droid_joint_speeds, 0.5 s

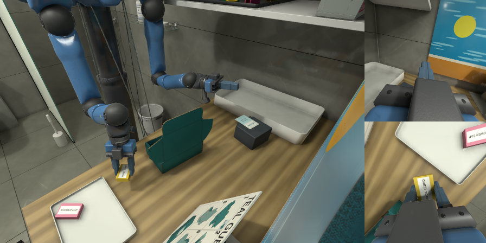R joints -1 12 108 -11 -107 38, 534 -248 91, 22 -18 -96, -66 -75 -1, 45. L joints -3 -5 120 -52 -26 46, 597 269 292, 94 30 13, 31 -95 0, 0. Torso joints 770. Base. Camera 1010 -358 668, -61 50 -62, 63 77 0

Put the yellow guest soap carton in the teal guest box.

[-0.43, -0.18, 0.33, 0.04, -0.09, -0.27, 0.55, 0.00, 0.00, 0.00, 0.00, 0.00, 0.00, 0.96, 0.000, 0.000, 0.000, 0.000]
